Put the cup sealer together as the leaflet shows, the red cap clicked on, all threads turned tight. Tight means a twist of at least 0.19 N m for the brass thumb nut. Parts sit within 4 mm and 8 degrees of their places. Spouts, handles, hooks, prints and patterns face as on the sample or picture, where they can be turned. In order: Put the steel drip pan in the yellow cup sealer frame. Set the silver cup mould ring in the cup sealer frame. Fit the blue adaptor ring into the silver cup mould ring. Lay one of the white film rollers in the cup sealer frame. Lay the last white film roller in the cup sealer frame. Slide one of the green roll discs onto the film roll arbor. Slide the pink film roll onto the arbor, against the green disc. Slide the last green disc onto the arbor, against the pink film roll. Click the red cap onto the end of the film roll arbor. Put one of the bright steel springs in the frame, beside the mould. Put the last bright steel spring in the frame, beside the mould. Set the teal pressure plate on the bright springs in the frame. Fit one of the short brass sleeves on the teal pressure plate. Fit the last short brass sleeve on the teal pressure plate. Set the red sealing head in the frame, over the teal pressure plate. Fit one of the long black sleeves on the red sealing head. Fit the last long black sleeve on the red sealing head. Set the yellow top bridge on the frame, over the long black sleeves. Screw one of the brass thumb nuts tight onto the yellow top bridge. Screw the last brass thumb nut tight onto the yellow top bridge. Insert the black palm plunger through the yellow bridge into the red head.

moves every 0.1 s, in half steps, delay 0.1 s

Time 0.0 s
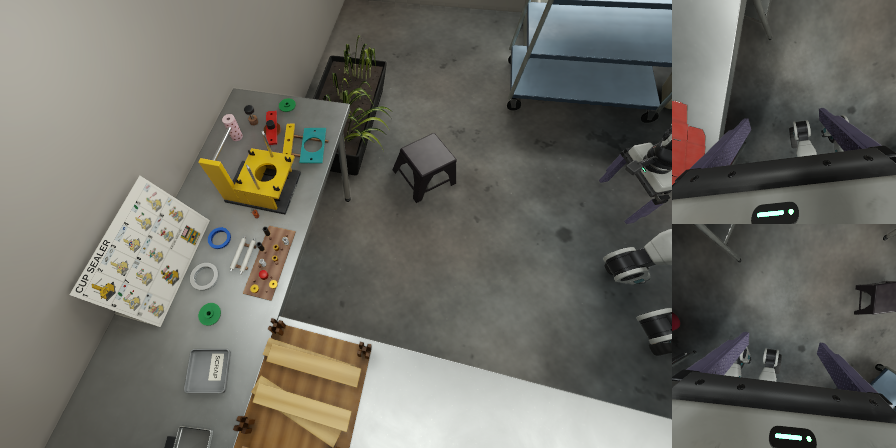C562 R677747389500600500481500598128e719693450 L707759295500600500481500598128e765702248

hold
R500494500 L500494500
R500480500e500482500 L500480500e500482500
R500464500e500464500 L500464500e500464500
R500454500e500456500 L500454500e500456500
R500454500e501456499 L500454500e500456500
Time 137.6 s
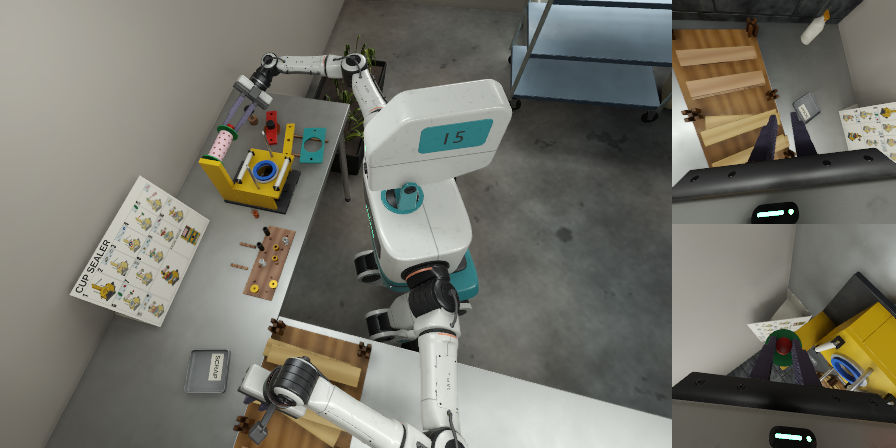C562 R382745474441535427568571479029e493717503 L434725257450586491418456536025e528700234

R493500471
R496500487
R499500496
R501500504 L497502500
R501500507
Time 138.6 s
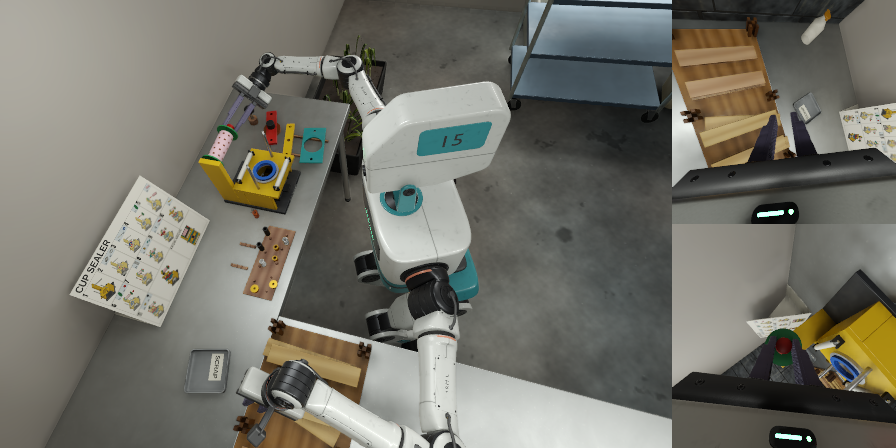C562 R382745474444534424568570481029e491717502 L433726257450586491418456536025e528700234

L503500500
R502500509 L503500497
hold
R501500501500498500500
L500500500
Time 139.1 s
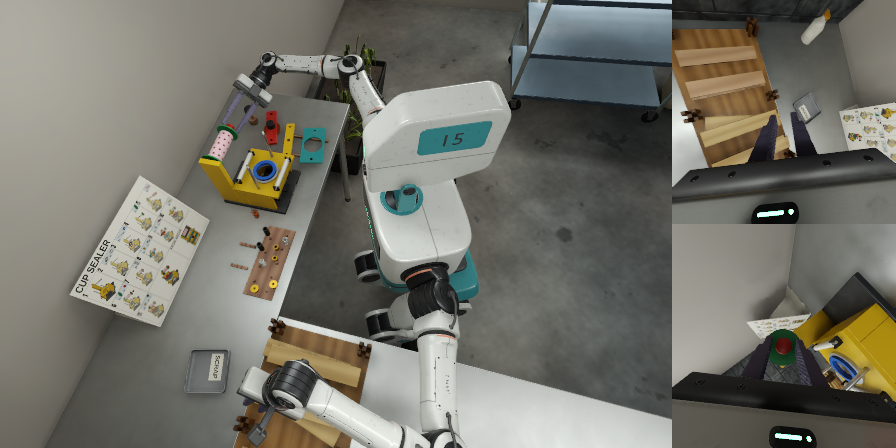C562 R382745475444534424568571481043e491717502 L433726257450586491418456536025e528700234

hold
hold
hold
hold
hold
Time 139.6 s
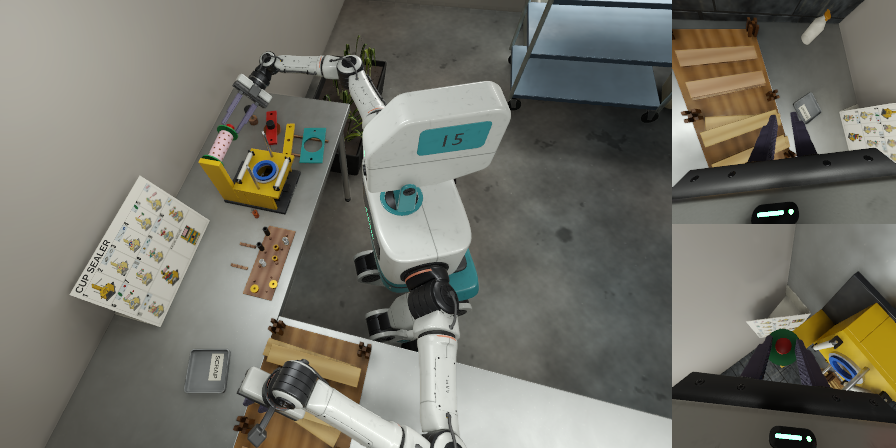C562 R382745475444534424568571481043e491717502 L433726257450586491418456536025e528700234

hold
R507496510
R516488518
R532474514502500496500
R544460498506498492500
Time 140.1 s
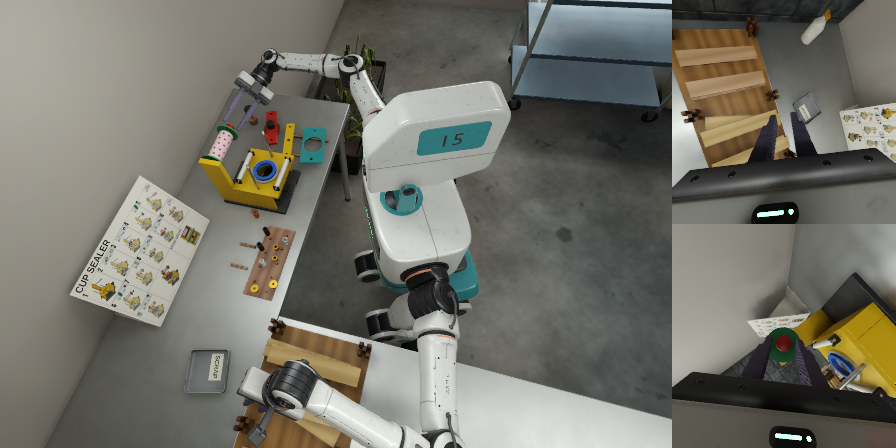C562 R384743477444534424569570481043e492717502 L433726257450586491418456536025e528700234

R544452462510496488500
R539452430511494485497
R535452414511494482500
R536452412511492482500
R538458411511492482500
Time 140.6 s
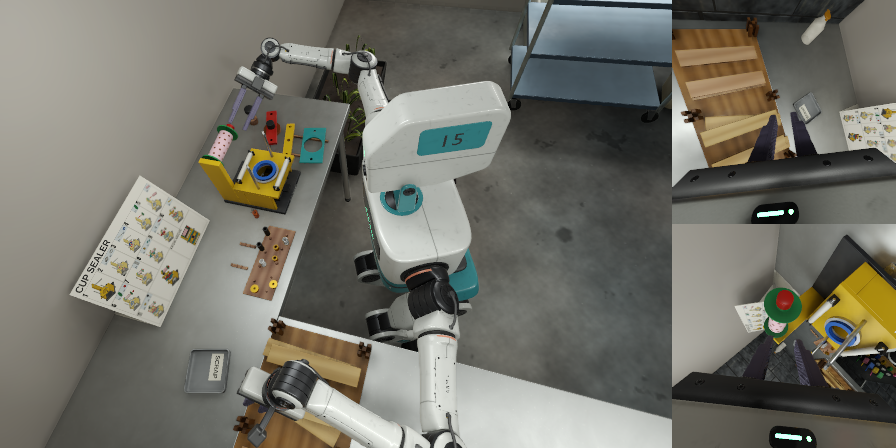C562 R395730462453548426578562491040e500716504 L433726257450586491418456536025e528700234

R538466408511492482500
R538478405511492479500
R538494403512492478500
R541514403514492479497
R541532406514492479500e465486486
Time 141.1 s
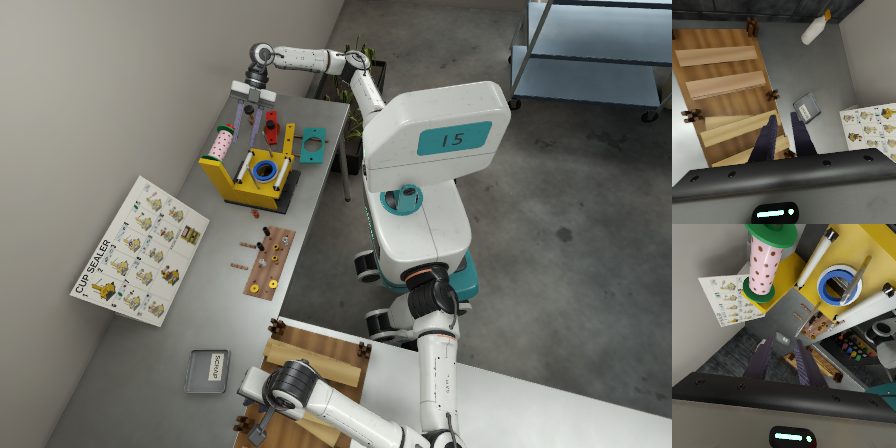C562 R406725436469565430589546503040e493714503 L433726257450586491418457536025e528700234

R538548414512492478500e465488486
R535560419511494479496e464490484
R533572426512494481500
R530578432511492482500
R530582435511494482500
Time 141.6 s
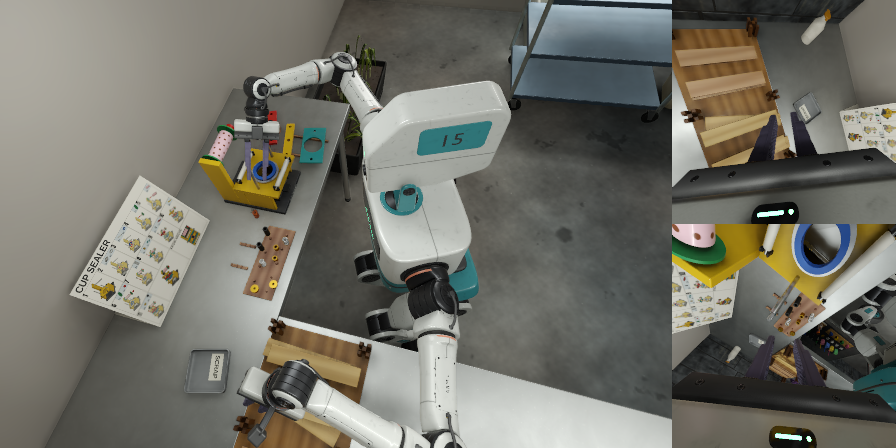C562 R416741413487577438595527514036e483711499 L433726257450586491418456536025e528700234

R528582436512494484500
R531582436512494484500
R530582438509494483500
R528582439509494483500e447502459
R527578440511494485500e444502454
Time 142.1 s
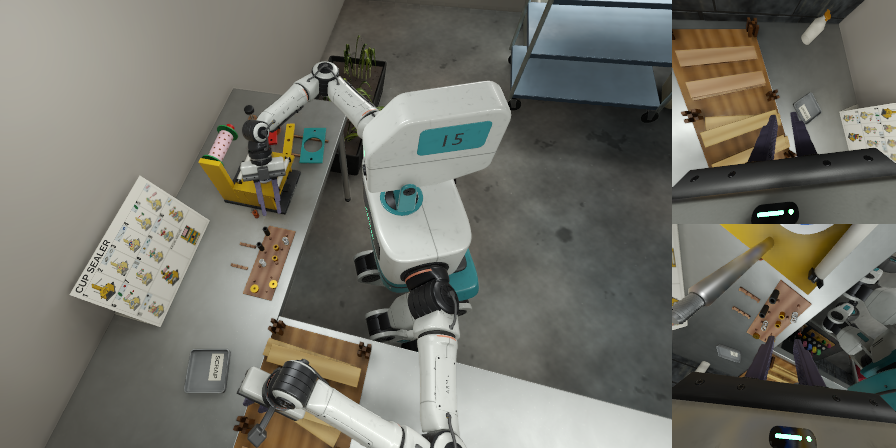C562 R425766394506585447597507522036e467712489 L433726257450586491418456536025e528700234

R521570451509496489500e455510460
R514562468506498492500e470518473
R506546486
R502532496
R501518501
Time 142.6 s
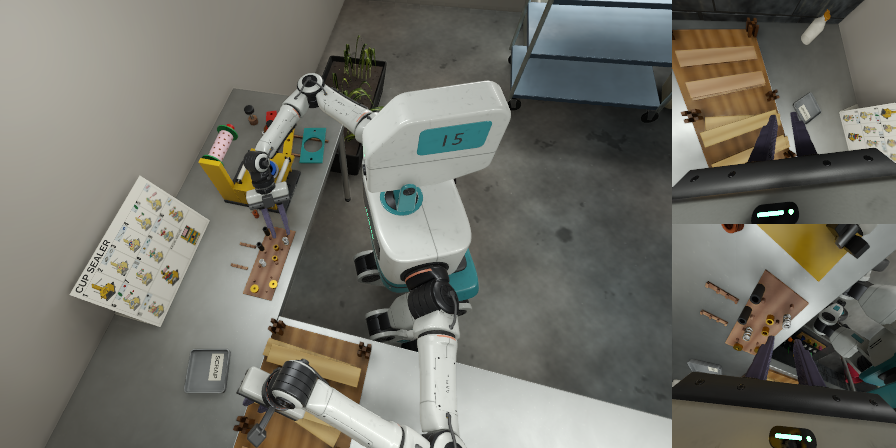C562 R428781386512587451597500524036e460716482 L433726257450586491418456536025e528700234

hold
hold
hold
hold
hold
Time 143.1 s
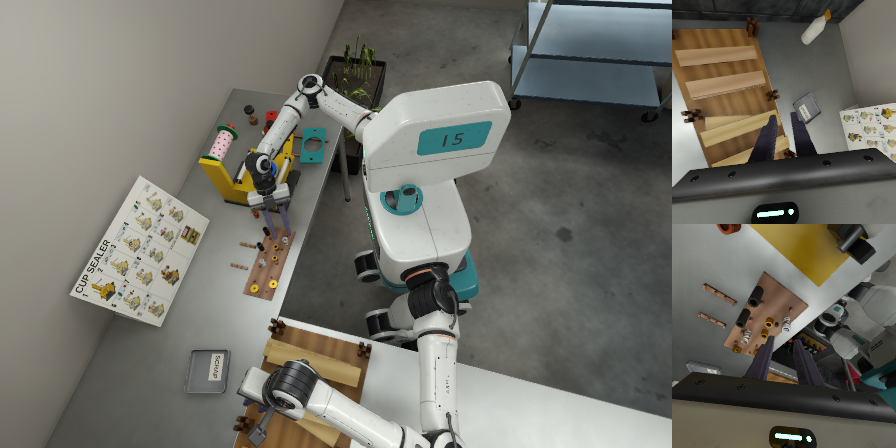C562 R428782386512586451597500524036e460716483 L433726257450586491418456536025e528700234

hold
R500512500
R500528500500498500500
R501542499
R501548499
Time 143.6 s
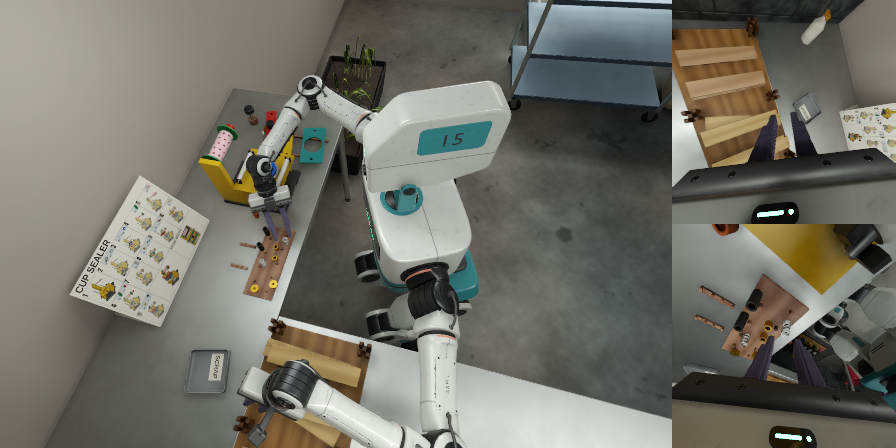C562 R428787386513586451597500525036e459718482 L433726257450586491418456536025e528700234

R500540500
R500526500
R500512500
R501504501
hold
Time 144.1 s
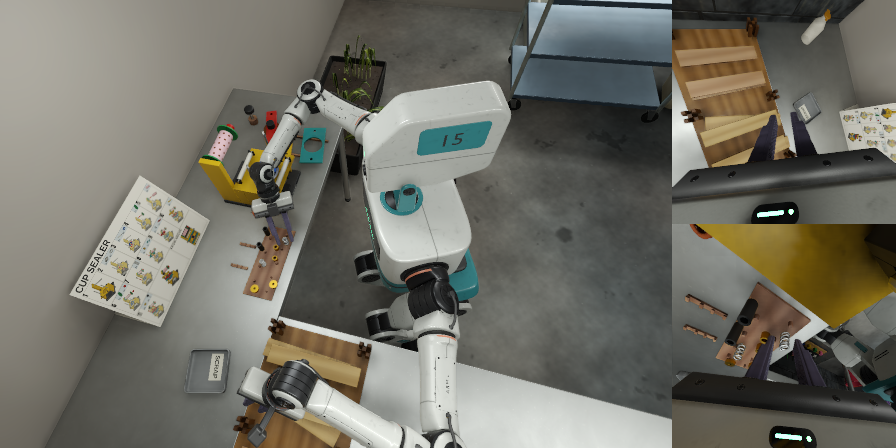C562 R428793386513586451597500525036e459721482 L433726257450586491418456536025e528700234

R500500500500500500464
hold
R500500500
hold
hold
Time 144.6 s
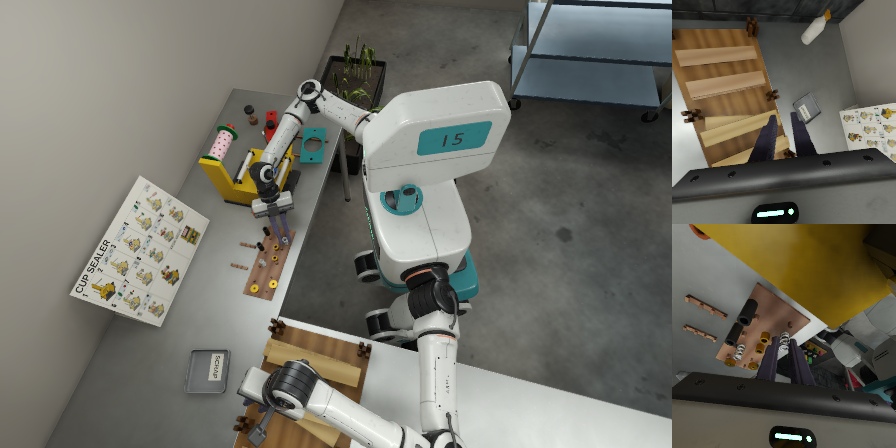C562 R428793386513586451597500525018e459721482 L433726257450586491418456536025e528700234

hold
hold
hold
hold
R500488500
